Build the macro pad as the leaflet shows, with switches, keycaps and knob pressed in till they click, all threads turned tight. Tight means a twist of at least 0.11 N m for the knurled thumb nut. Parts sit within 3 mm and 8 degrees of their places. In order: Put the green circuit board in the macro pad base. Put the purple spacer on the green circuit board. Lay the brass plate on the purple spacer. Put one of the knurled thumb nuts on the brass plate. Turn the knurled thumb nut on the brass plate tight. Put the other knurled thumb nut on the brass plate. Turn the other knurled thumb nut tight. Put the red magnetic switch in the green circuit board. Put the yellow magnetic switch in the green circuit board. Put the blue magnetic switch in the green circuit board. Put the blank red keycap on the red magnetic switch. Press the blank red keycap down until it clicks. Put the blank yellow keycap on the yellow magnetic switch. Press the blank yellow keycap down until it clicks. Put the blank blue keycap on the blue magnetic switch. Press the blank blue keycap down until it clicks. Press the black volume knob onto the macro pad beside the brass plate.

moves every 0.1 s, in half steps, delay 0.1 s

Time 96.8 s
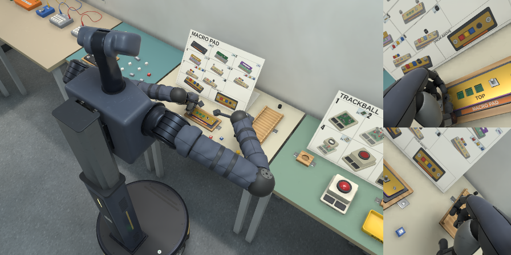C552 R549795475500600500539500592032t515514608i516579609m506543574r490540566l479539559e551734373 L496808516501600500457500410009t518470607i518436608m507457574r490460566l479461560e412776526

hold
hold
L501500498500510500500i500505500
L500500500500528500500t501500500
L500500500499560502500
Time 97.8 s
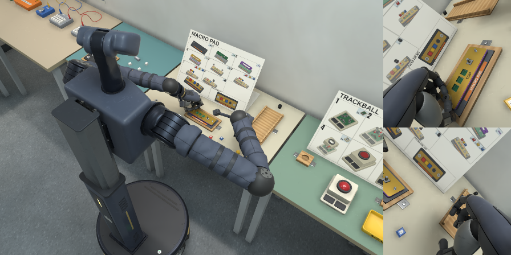C552 R549795475500600500539500592032t515514608i516579609m506543574r490540566l479539559e551734373 L496808516499600501405499470004t518467606i520440607m507457572r490460564l479461557e399764540

L504500495497592500500m500500497l500500498
L502500497498584499500t503487493i497511494m500500497r500500497l500500498e522440531
L502500497500580500500t503489494m500500497r500500497l500500498
L503500500500582500500i500510495m500500497l500499498
L503500500500584500500t502490495i502509495m500500497r500499498l500499498
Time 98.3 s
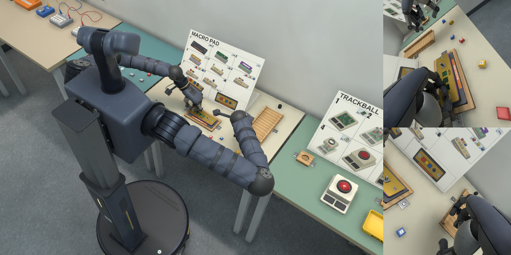C552 R549795475500600500539500592032t515514608i516579609m506543574r490540566l479539559e551734373 L497808515499600501415499552004t518467606i518440608m507457567r490460560l479460554e402749550

L502500497500592500500m500500497r500499498l500499498
L501500496499600502500t501491495m500499498
L501500496499604502500r499499499
L499500494499606502500i501508496m500499499l500499499e600480462
L496500495502608501500t500491496r500498499
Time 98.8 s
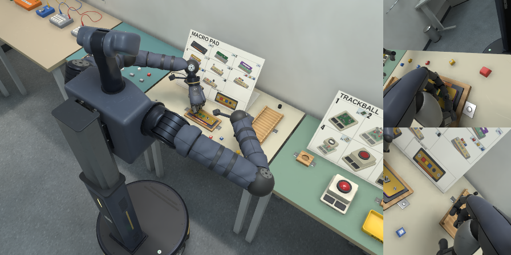C552 R549795475500600500539500592032t515514608i516579609m506543574r490540566l479539559e551734373 L497808515501600500496500600004t519467606i519440607m507456563r490459557l478459552e426746542

L496498495502606501500e592468453
L497498498500576503500
L498498499500532503500
hold
L498498499502502501500
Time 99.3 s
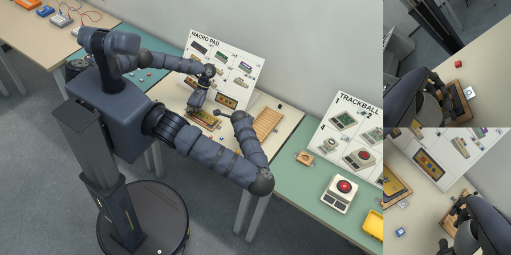C552 R549795475500600500539500592032t515514608i516579609m506543574r490540566l479539559e551734374 L497808514500600500556500583004t519467606i518440608m507455563r490457556l478458551e439741535

Lt500492496
L498500499502492501500t500496498i500504498
L499500502500480500500t500501500i500499500
L499500502500450500500t500502500i500498500
L500500503500418500500t501503500i500497500e432514542
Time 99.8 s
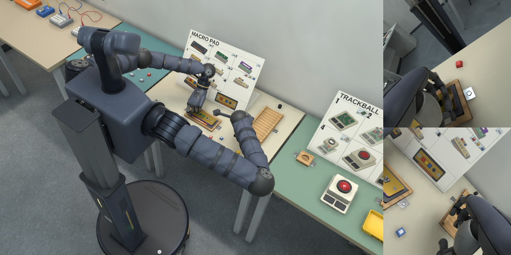C552 R549795475500600500539500592032t515514608i516579609m506543574r490540566l479539559e551734373 L497808514500600500551500586005t518467606i518440608m507455563r490457556l478458551e438742536

L499500504500400500500
L499500504500394500500t500501500
L499498504500396500500m500500502r500501501l500501501e404506539
L499498502500398497500m500501506r500503503l500500503
L499500502500406497500r500502506l500500503
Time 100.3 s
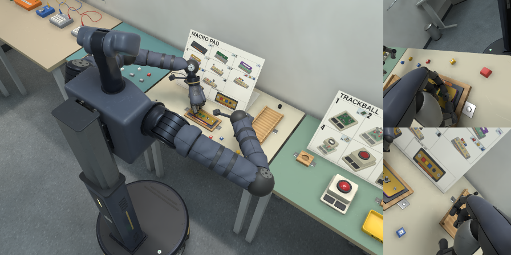C552 R549795475500600500539500592032t515514608i516579609m506543574r490540566l479539559e551734373 L497808515499600501465499594009t519470606i518437608m507455563r490458556l478458551e416746547

L497500500498416499500m500500506l500501503
L499500502500422500500t499500500m500500505r500500503l501503504e457502508
L499500502500424500500m499500504r500500502l501502504
L497500500500426500500m499500503r500500502l501501504
L497500500501424498500i500499500r500500502l500500502
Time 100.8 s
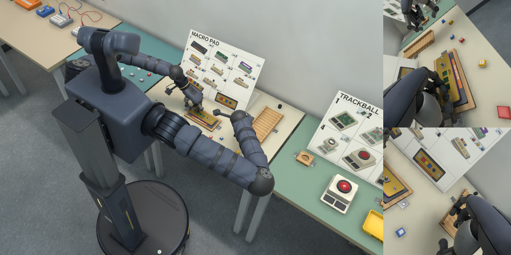C552 R549795475500600500539500592032t515514608i516579609m506543574r490540566l479539559e551734373 L497808516499600500406499533009t518470606i518437608m506456573r490460563l479461557e400747551

L499500502501414498500r500500502l500500502
L499500502500404500500r500500502l500500501
L499500502500396500500
L497500500503394500500
L497500500503394500500m500500501
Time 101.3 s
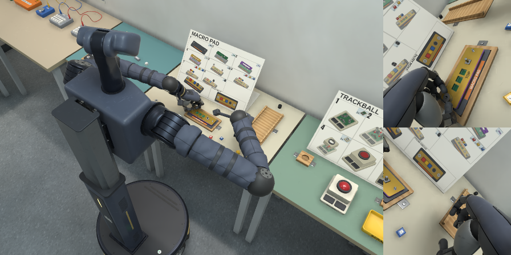C552 R549795475500600500539500592032t515514608i516579609m506543574r490540566l479539559e551734373 L496808516500600499409499458009t517470606i518436608m506456574r490460566l479461560e401761543

L498500499502398501500e569544437
L498500496500434503500
L500500497502476501500
hold
hold
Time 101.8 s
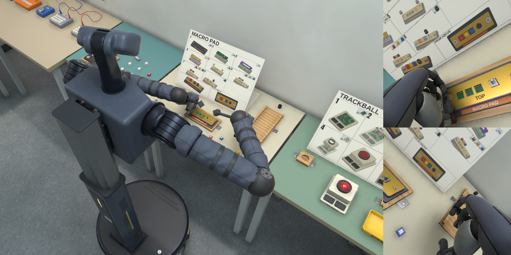C552 R549795475500600500539500592032t515514608i516579609m506543574r490540566l479539559e551734374 L496808515501600500457500410009t517470607i518436608m506456574r490460566l479461560e413771530

hold
hold
L500500500499510502500t500495500i500505500
L500500500499528502500
L500502503500560500500t500499500i500505500
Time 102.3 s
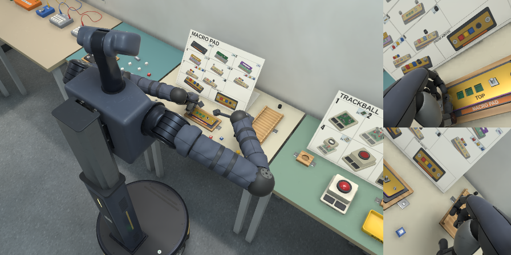C552 R549795475500600500539500592032t515514608i516579609m506543574r490540566l479539559e551734374 L496808516500600500454500411008t517470607i518437608m506456574r490460566l479461560e413770531

L502502504500590500500t500497498i500502498m500500499l500500499e442456559
L503500502500604500500t501490495i502508495m500500497r500500497l500500497
L504500501500606500500t502484492i503512492l501500497
L503498500498604499500m500500497e470430550
L502498497497602500500i501513494m500500497r500500497l501499498e494416548
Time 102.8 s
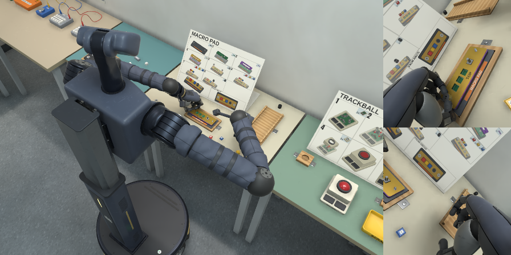C552 R549795475500600500539500592032t515514608i516579609m506543574r490540566l479539559e551734373 L496809516499600501404499470004t518467606i519440607m506456572r491460563l479461557e400759544

L502498497497592500500t501486493m500500497l501500498
L502498497498578499500t501487493i502512494m500500497r500500497l500500498
L501500498498572499500t501488493m500500497r499500497l500500498
L501500498500574500500t501489494i502511494m500500497l500500498
L502500497500576500500i501510495m500500497r500499497l500499498
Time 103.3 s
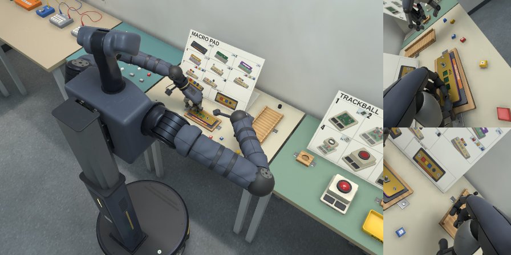C552 R549795475500600500539500592032t515514608i516579609m506543574r490540566l479539559e551734373 L497808516499600500413499550003t518466606i519440608m506456567r490460560l479461554e403743552

L501500496500580500500t500490495i501509495m500500497r500499498l500499498
L501500496500590500500t500491495m500499498
L501500496500600500500m500499498r500499499l500499499
L498500496500606500500e594490463
L498498496500606500500r500499499l500499499
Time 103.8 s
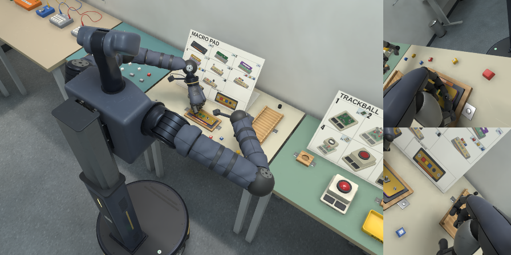C552 R549795475500600500539500592032t515514608i516579609m506543574r490540566l479539559e551734373 L497808515500600500477500597004t518467606i518440607m506455563r490459557l478459552e419744546

L498500496502606501500t501491496r499499499
L497498498502592501500i501508496r499498499e578476455
L497498498502552501500
hold
L497498500500502500500t500492496
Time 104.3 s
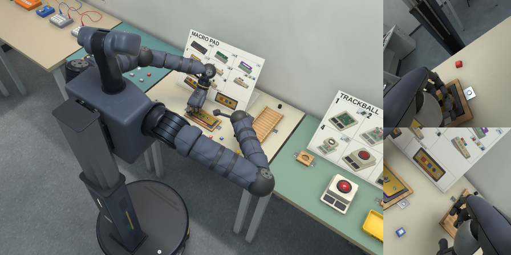C552 R549795475500600500539500592032t515514608i516579609m506543574r490540566l479539559e551734373 L497808514499600500556500583004t518467606i518440608m506455563r490457556l478458551e440740536

Lt500491496
hold
L497500500501496498500t500494497i501505497
L499500502501486498500t500499499i500501499
L499500502501466498500t500501500i500499500
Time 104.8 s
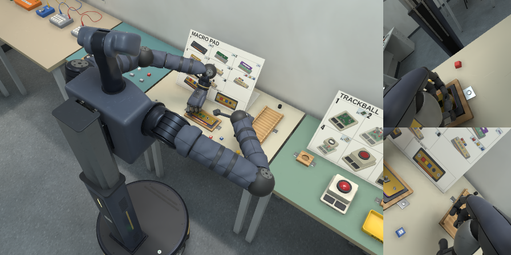C552 R549795475500600500539500592032t515514608i516579609m506543574r490540566l479539559e551734373 L497808514500600500556500583004t518467607i518440608m506455563r490457556l478458551e440740536

L500500503500434500500t501503501i500498500e450506535
L500500503500406500500t501503501i500497500
L499500504501396498500e408508551
L499498504501394498500t500500499m500500502r500501501l500501501
L499498504498396499500m500501504r500500503l500500502
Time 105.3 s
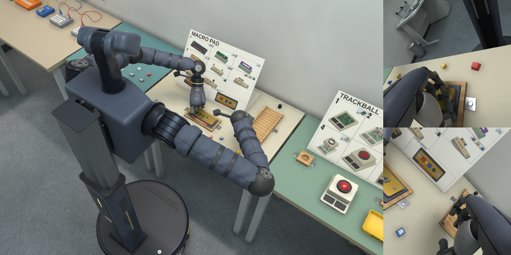C552 R549795475500600500539500592032t515514608i516579609m506543574r490540566l479539559e551734373 L497808515499600501494499600009t518470608i518437608m506455563r490457556l478458551e424741545

L500498503500400497500m500500506r500501504l500501503e422486532
L500498503500412497500t499500500m500500506r501503504l501503504
L499498502500426497500m500500506r500502506l501501504
L497500500500432500500m500501505r500500504e468494509
L498500499500432500500r500500504l500500502
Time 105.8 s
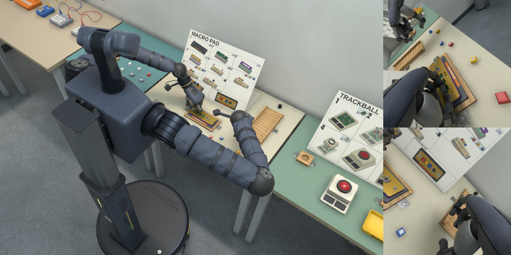C552 R549795475500600500539500592032t515514608i516579609m506543574r490540566l479539559e551734373 L497808516499600501416499555009t517470607i518436608m506456571r490460562l478461556e405738553

L498500499498432499500m500500502l500500502
L499500502498430499500r500500502
L499500502500420500500r500500501l500500502
L498500503503406500500
L499500502501398498500
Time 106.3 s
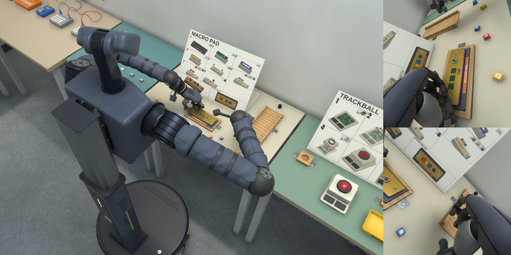C552 R549795475500600500539500592032t515514608i516579609m506543574r490540566l479539559e551734373 L496808516499600500400499497009t517470607i518436608m506456574r490460566l478460558e401747551

L498500499501396498500l501500501e546564452
L498500499502394501500
L498500499502396501500e571550441
L497500498502430501500
L498500499502472501500
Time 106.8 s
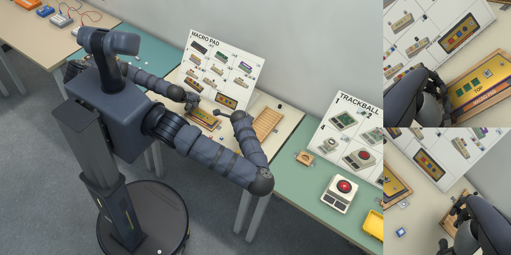C552 R549795475500600500539500592032t515514608i516579609m506543574r490540566l479539559e551734373 L496808516501600500446500416009t517470607i518436608m506456574r490460566l479461560e413764537

L497502500500494503500
hold
L500500500t500497499i500502500
L503500500500510500500t500495499i500505500
L502500501500524500500t500496500
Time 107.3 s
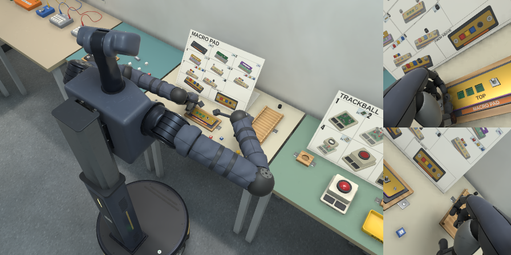C552 R549795475500600500539500592032t515514608i516579609m506543574r490540566l479539559e551734373 L496808516500600500457500410009t517470607i518437608m506456574r490460566l479461560e415765535

L500500503500552500500t501497498i500502498l500500499
L500500503500584500500t502491495i502506495m500500497r500500497l500500497e445456551
L502500504500602500500t502486492i503511493
L503498502500606500500t501486493i502512494m500500497r500500497
L504498501500602500500t501484493i502513494m500500497r500500497l501499498e467430545
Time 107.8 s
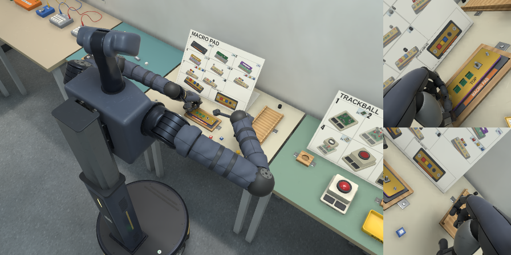C552 R549795475500600500539500592032t515514608i516579609m506543574r490540566l479539559e551734373 L496809516499600501414500448004t518467606i519440606m506456572r490460564l479460557e405757544

L504500498497596500500m500500497l501499498e492416541
L503500500497588500500t501485492m500500497r500500497l501499498
L502500497498574499500t502486493i496511494m500500497r500500497l500500498
L502500497500566500500t503487493m500500497l500500498
L501500498500564500500t503489494i496510495m500500497r500499497l500500498
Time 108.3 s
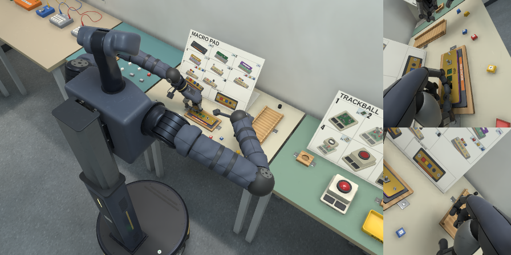C552 R549795475500600500539500592032t515514608i516579609m506543574r490540566l479539559e551734374 L497808516499600500405499531003t516466606i524441607m506456567r490460560l479459554e404738554

L503500502500564500500t503489494i501509495m500500497l500500498
L504500501500566500500t502490495m500499498l500499498e526530485
L503500500500572500500t501491495i502508496r499499499e529546477
L501500496500586500500m500499499l500499499
L501500496499600502500t500491496r499499499
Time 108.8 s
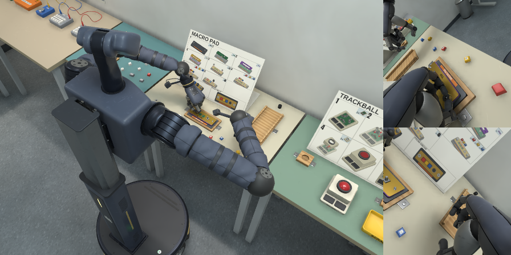C552 R549795475500600500539500592032t515514608i516579609m506543574r490540566l479539559e551734373 L497808515500600501448500585004t519467606i518440608m506455563r490459557l478459551e414741549

L499500494500606503500r500498499
L498500496502606501500
L496500495502606501500e595486448
L496500495500596503500
L497500498500558503500
